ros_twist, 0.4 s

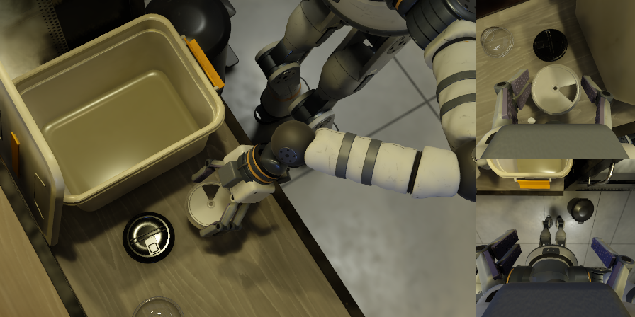R 280 -24 1154, 0 0 -100, 0 -100 0, 120. L 497 252 868, 58 -11 -81, -29 -95 -8, 91. Camera 670 484 1994, -22 -23 -95, -85 52 7

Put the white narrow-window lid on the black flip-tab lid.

right_twist: {linear: {x: 0.000, y: 0.000, z: 0.000}, angular: {x: 0.00, y: 0.00, z: 0.00}}
right_gripper: {position: 0.120}
left_twist: {linear: {x: 0.179, y: -0.046, z: 0.007}, angular: {x: 0.00, y: 0.01, z: -0.03}}
left_gripper: {position: 0.088}
